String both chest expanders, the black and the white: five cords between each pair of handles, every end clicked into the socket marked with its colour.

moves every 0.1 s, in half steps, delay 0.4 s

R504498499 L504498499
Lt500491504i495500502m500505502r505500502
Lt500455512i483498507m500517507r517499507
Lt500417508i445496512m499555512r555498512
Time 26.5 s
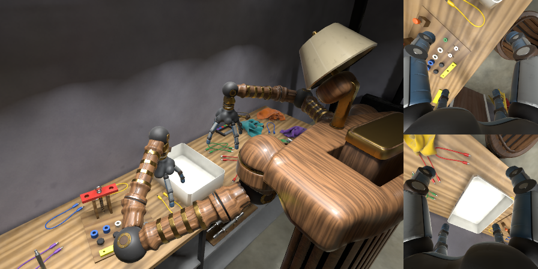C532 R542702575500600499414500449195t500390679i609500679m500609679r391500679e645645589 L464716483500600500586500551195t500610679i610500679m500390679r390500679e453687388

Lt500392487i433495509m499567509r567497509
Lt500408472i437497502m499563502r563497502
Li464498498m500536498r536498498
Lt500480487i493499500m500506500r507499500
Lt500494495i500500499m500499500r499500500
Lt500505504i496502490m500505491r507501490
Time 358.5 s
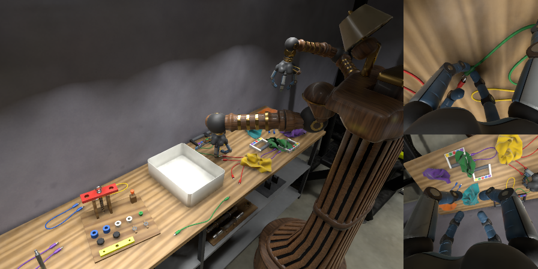C532 R642665679501600507404499528060t500460679i540500679m500539679r461500679e737616707 L540781637500600499403500525163t500649654i515500680m500466632r489500679e528663545

hold
L502490498
L504476499502498500500
L507458507502484502500
L511448517504468501500
L514460528506450501500e502496512
L516480538508434501500e505508521
L518490542508428501500
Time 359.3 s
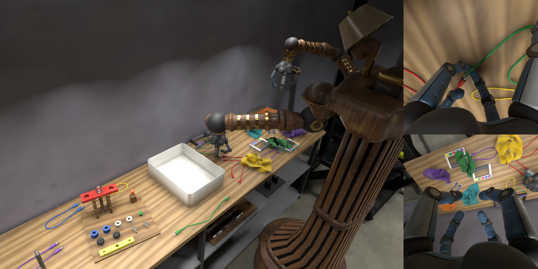C532 R642665679501600507404499528060t500460679i540500679m500539679r461500679e737616707 L541779637500600500403500524163t500649654i515500680m500466632r488500679e528662544

L518490542508426503500
L518490542507426505500
L520492541505426507500e515520548
L519494544505426507500e516514556
L519496546503428510500
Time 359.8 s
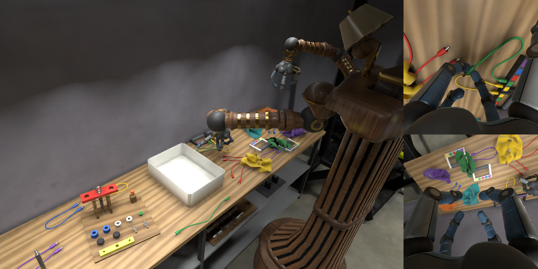C532 R642665679502600507404499528060t500460679i540500679m500539679r461500679e737616707 L544771647497600506406499466163t500649654i515500680m500466632r488500679e528663547

L519498544501428510500
L521496543501428510500
L519496544502428512500e535520576
L518498542502426512500e537514575
L517496544504426512500e541518575
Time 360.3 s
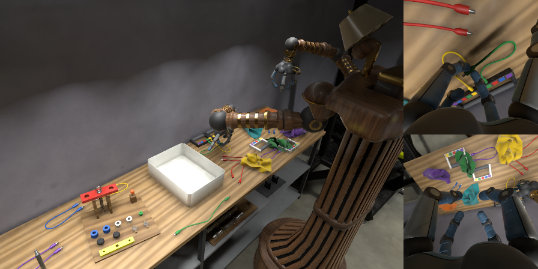C532 R642665679502600507404499528060t500460679i540500679m500539679r461500679e737616707 L548769658487599504446497416163t500649654i515500680m500466632r488500679e532667559

L519496544503428510500e545518574
L519496544501428510500
L516496542501430510500
L511502537501442510500
L502508530501456508500
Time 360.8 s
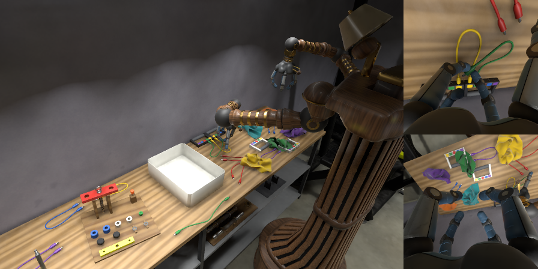C532 R642665679502600507404499528060t500460679i540500679m500539679r461500679e737616707 L552769670478597493515496401163t500649654i515500680m500466632r488500679e541672578

L490518528503476504500
L481528523e532508536
L480528517
L484520515
L491510507
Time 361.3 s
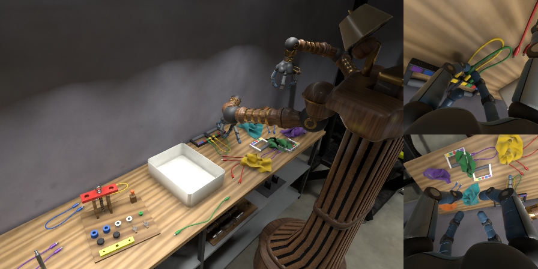C532 R642665680501600507404499528060t500460679i540500679m500539679r461500679e737616707 L555770681479596479568499427163t500649654i515500680m500466632r488500679e554677595

hold
hold
hold
hold
hold
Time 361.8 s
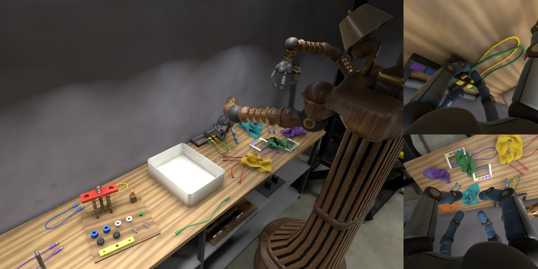C532 R642665680501600507404499528060t500460679i540500679m500539679r461500679e737616707 L551776686480596479570500429163t500649654i515500680m500466632r488500679e560679600

hold
L506498501
L511498504500498500500
L513498506
L511498504
hold
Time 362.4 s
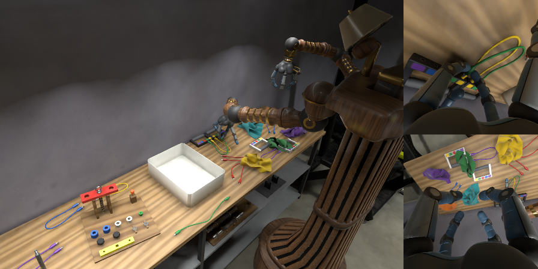C532 R642665680501600507404499528060t500460679i540500679m500539679r461500679e737616707 L551776687479596480570500429163t500649654i515500680m500466632r488500679e560679600

L502498498
hold
hold
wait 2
L500498498500498500500
hold
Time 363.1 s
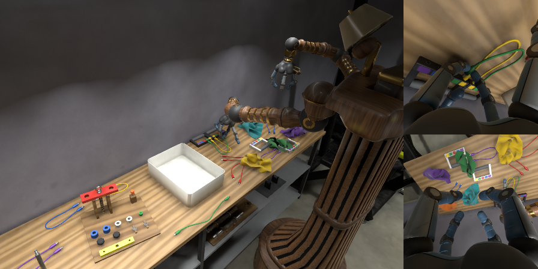C532 R642665680501600507404499528060t500460679i540500679m500539679r461500679e737616707 L553776688479596480571500429163t500649654i515500680m500466632r488500679e561679602

hold
hold
hold
L501498496
hold
L499498496
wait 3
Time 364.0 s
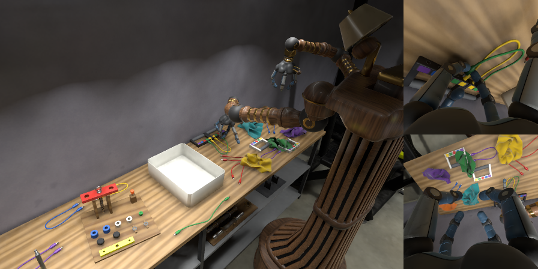C532 R642665680501600507404499528060t500460679i540500679m500539679r461500679e737616707 L553776688480596479571500430163t500649654i515500680m500466632r488500679e561679602

L496504501
L491512505502500500500
L489516508504500499500
L487514510504500499500
L487508510
L491500507502500500500
L493498505
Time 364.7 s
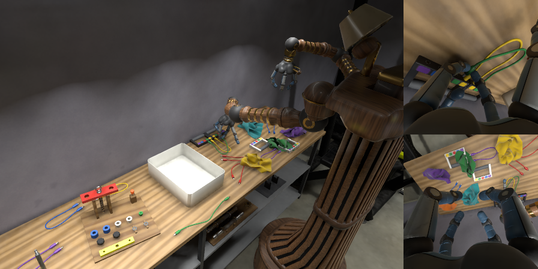C532 R642665679501600507404499528060t500460679i540500679m500539679r461500679e737616707 L552777689480596480571500430163t500649654i515500680m500466632r488500679e562680603

L492498503502502500500
hold
L498500498
hold
hold
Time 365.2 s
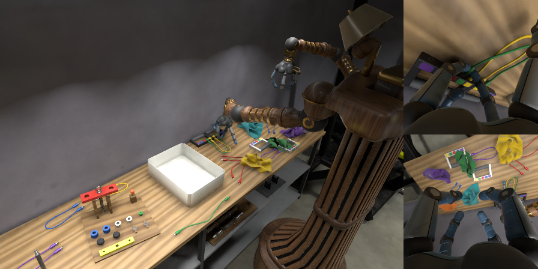C532 R642665680501600507404499528060t500460679i540500679m500539679r461500679e737616707 L549780692480596481572501430163t500649654i514501680m500466632r489500679e565680605

L499500496
Lr508498496
hold
hold
Li508500501r492500501
hold
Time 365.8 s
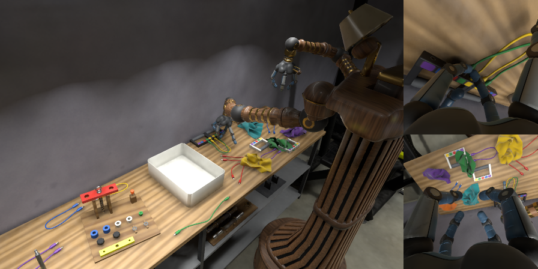C532 R642665680501600507404499528060t500460679i540500679m500539679r461500679e737616707 L548780692480596482571501429163t500649654i510501678m500466632r492501677e565680605

Li508500501
Li506500500r493500501
Li502499500r497499500
Li500499501
Lr500499501
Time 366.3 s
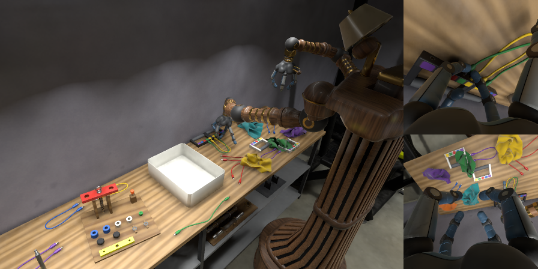C532 R642665680501600507404499528060t500460679i540500679m500539679r461500679e737616707 L548780692480596482571501430163t500649654i515501678m500466632r487501678e565680605

hold
hold
L508498489
L513498482r499499500
L511500480505502493500e481504479
L506502483512502486500e468506462
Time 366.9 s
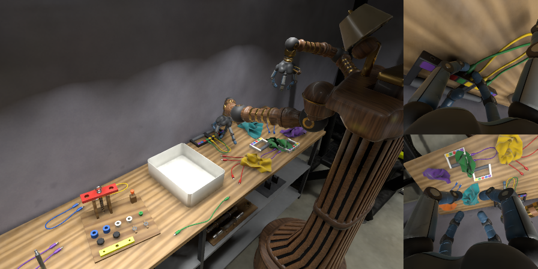C532 R642665680501600507404499528060t500460679i540500679m500539679r461500679e737616707 L548780692480596482571501430163t500649654i518501679m500466632r483500679e565680605

L500504486519502479500e462516449
L495504491522502474500e463524443
L491504495519500479500e478522459
L493508497512500486500
Lr499499501
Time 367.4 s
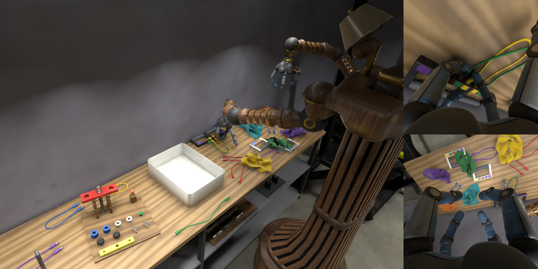C532 R642665680501600507404499528060t500460679i540500679m500539679r461500679e737616707 L551780689487598488570501429163t500649654i518501679m500466632r482500679e559681598

L500502500
Li500499500
hold
Lr510499497
Li487500494r514499493
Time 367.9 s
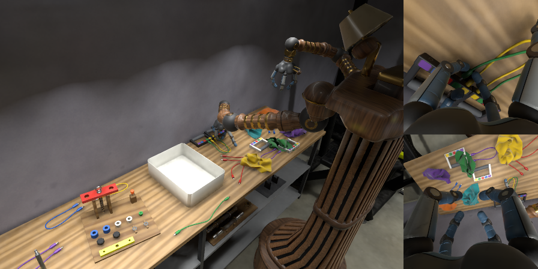C532 R642665679501600507404499528060t500460679i540500679m500539679r461500679e737616707 L550782689500600500570500428163t500649654i517501679m500466632r483501678e552685587

Li484500491r515499492
L500500498r516499489
Lr516499489
hold
Lr512498492
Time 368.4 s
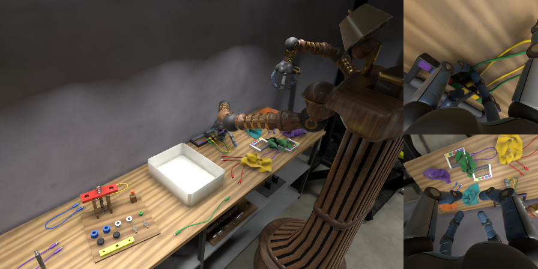C532 R642665679501600507404499528060t500460679i540500679m500539679r461500679e737616707 L550782689500600500570500428163t500649654i515500678m500466632r490500676e553685587

Li488498493
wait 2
Li508500500r490500503
Lr492500501
hold
Li505500500r490500503
Li499500501r495499504
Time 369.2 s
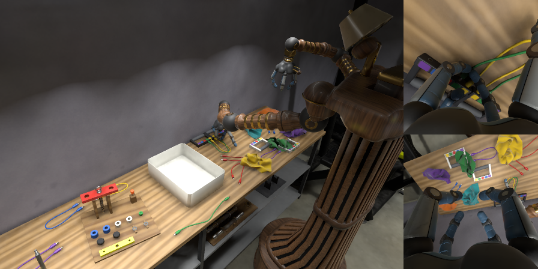C532 R642665679501600507404499528060t500460679i540500679m500539679r461500679e737616707 L550782689500600500570500428163t500649654i513501676m500466632r493501674e553686587

Li495499501r499499503
Li492499500r502498502
Li496499501r500498502
Lr500497502
Lr499496502
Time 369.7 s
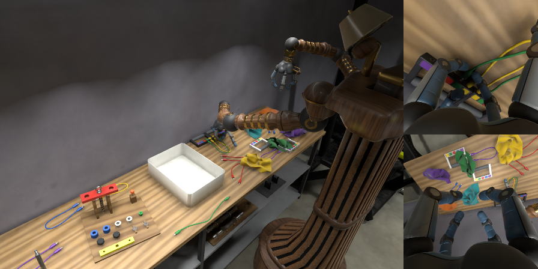C532 R642665680501600507404499528060t500460679i540500679m500539679r461500679e737616707 L550782689500600500570500428163t500649654i520501676m500466632r484502676e553686587

Lr498495502
Lr498494502
Lr497494502
L498502500r496494501
Lr495495500
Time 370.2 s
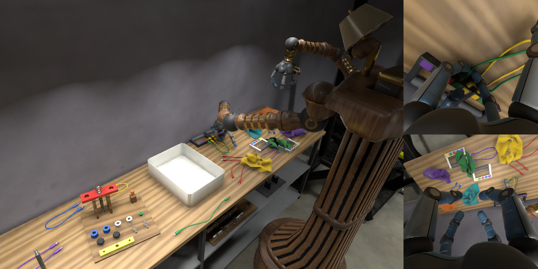C532 R642665679501600507404499528060t500460679i540500679m500539679r461500679e737616707 L550782689499600500570500428163t500649654i515500678m500466632r486501679e553685587

L496504503r493495500
L497502505r493496500
L496502503r493495501
Li501498501r494494503
Li502497502r500492502
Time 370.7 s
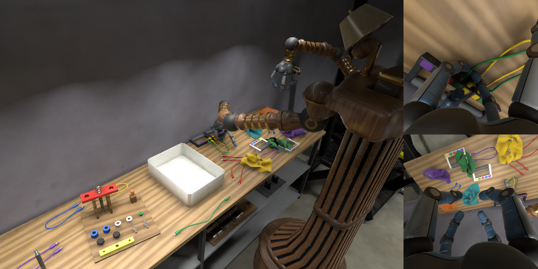C532 R642665679501600507404499528060t500460679i540500679m500539679r461500679e737616707 L550782689500600499570500428163t500649654i515501678m500466632r485500678e553685588

Li504496503r506491500
Li490497497r508493499
Li489496496r508492499
Lr509493498
Lr510492496
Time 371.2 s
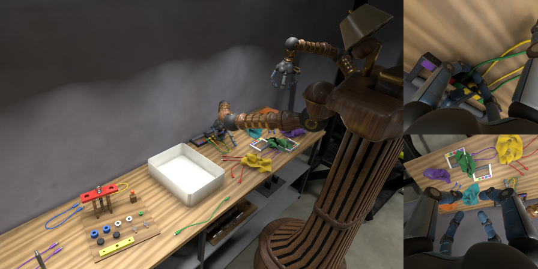C532 R642665679501600507404499528060t500460679i540500679m500539679r461500679e737616707 L550782690500600499570500429163t500649654i515501678m500466632r484501678e553685589

Lr510493495
Li489497494
hold
hold
Lr510493495
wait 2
L498502500
L498500500498500502500
L498496500497500505500
L498492500497500505500
L496492501495500507500
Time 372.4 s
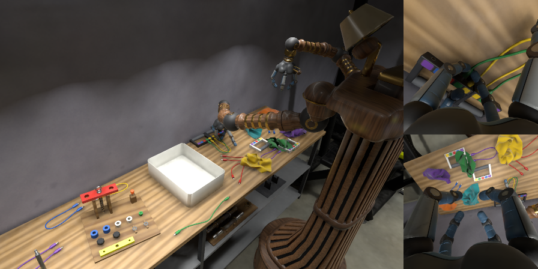C532 R642665679501600507404499528060t500460679i540500679m500539679r461500679e737616707 L550782690500600499570500428163t500649654i514500680m500466632r487500680e553685588

L492492501493500509500
L492492503493500509500
L493494507495500507500
L493500505i494497497r504498498
L493502505498500502500i494495497r503498499
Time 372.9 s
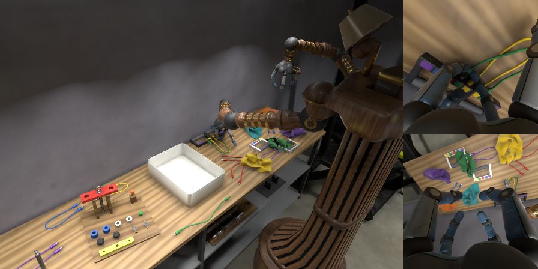C532 R642665680501600507404499528060t500460679i540500679m500539679r461500679e737616707 L549781690496600496570500428163t500649654i514499680m500466632r487498680e554684591

L491502505r503496499
L492502503500500502500i495494497
hold
L496504499500500502500
L501504494
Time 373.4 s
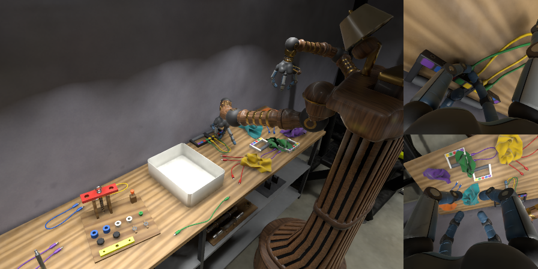C532 R642665679501600507404499528060t500460679i540500679m500539679r461500679e737616707 L548780691492599491570499428163t500649654i511500678m500466632r492496678e558682596

L507504491
L505504491
hold
hold
L498496498
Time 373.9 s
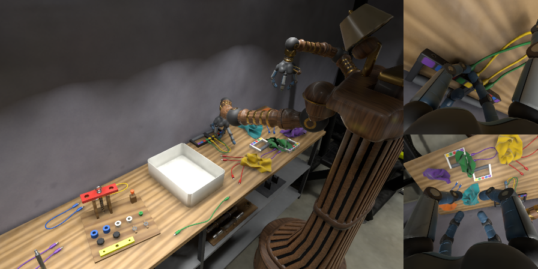C532 R642665679501600507404499528060t500460679i540500679m500539679r461500679e737616707 L548780691491599491570500428163t500649654i511498678m500466632r492495678e558682597

L498490498
L505490491505500495500i494499497r504499498
L512492484510502488500i493498497r505497498e477508465
L515496480512502486500e474508463
L513500482510502488500e483512468
